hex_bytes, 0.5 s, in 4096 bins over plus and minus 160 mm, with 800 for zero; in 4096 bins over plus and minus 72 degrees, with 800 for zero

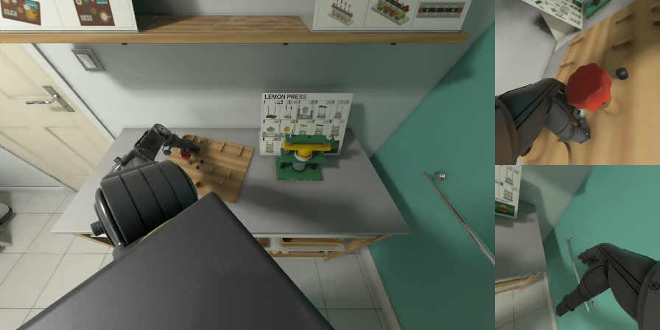R 501 255 67, 0 100 0, 74 0 67, 81, tips 13 -10 103, 18 89 104, 3 90 105, -11 90 102, -24 88 86. L -291 651 569, 0 100 -1, -88 0 -47, 19, tips 13 -17 90, 14 -61 91, 5 -36 62, -8 -34 55, -17 -33 50. Base. Head 48 52. Camera 661, 0 79 61, 100 0 0

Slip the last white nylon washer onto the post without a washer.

8008008008008008000008008008008008008008008008008008008008008008007FC7FD809800800800DBA80E7BF80080D83A7F8800800800800800800800800800800800800800800
